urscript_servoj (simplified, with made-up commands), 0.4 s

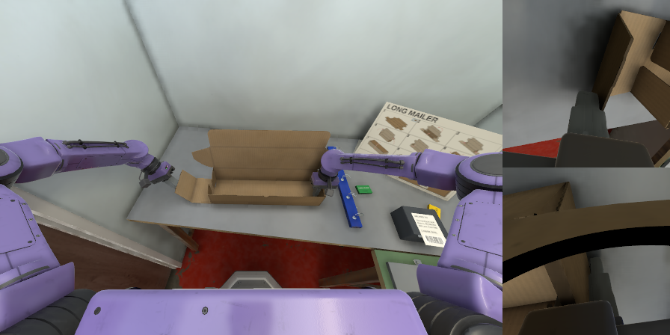R joints 106 46 40 94 -55 -67 56, 478 -295 19, -13 0 -99, -3 -100 0, 10. L joints 119 44 17 86 0 -62 5, 490 311 67, -13 -47 -87, 4 -88 47, 0. Torso joints 777. Base. Head 0 53. Camera 123 1 685, 61 0 -80, 0 -100 0
right: servoj([1.8450, 0.8021, 0.6988, 1.6412, -0.9637, -1.1742, 0.9805])
right: rq_move(227)
left: servoj([2.0842, 0.7593, 0.2907, 1.4965, -0.0002, -1.0859, 0.0874])
left: rq_move(255)
set_torso([0.777])
set_base([0.000, 0.000, 0.0000])
set_head([-0.0014, 0.9210])

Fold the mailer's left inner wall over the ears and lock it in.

right: servoj([1.8302, 0.7946, 0.7014, 1.6276, -0.9525, -1.1735, 0.9742])
right: rq_move(234)
left: servoj([1.9994, 0.7259, 0.3401, 1.4866, 0.0203, -1.0259, 0.0646])
left: rq_move(254)
set_base([0.000, 0.000, 0.0007])
